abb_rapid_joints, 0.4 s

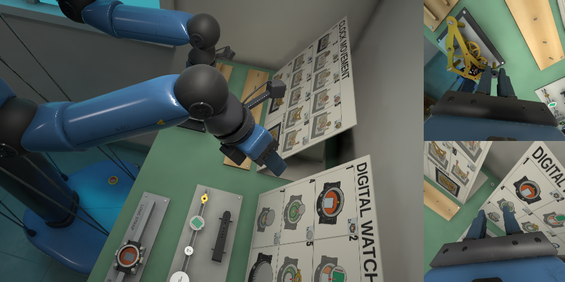R joints 4 12 103 0 -77 140, 630 -253 1078, 61 -4 -79, 45 -80 39, 38. L joints -25 19 79 0 -98 -131, 509 21 956, 0 0 -100, 41 -91 0, 18. Torso joints 840. Base. Camera 478 -520 1520, 8 58 -81, 100 -6 5
T_ROB_R: MoveAbsJ [4.0,11.8,102.8,0.3,-76.8,140.2], vmax, fine, tool0;
T_ROB_R: g_MoveTo 38.2;
T_ROB_L: MoveAbsJ [-24.5,18.7,79.2,-0.3,-97.9,-131.1], vmax, fine, tool0;
T_ROB_L: g_MoveTo 17.5;
Set_torso [839.8];
Set_base [0.0,0.0,0.0];

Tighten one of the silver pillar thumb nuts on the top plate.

T_ROB_L: MoveAbsJ [-24.7,18.8,79.2,-0.2,-97.9,-165.8], vmax, fine, tool0;
T_ROB_L: g_MoveTo 32.5;
Set_base [0.0,-0.1,0.0];
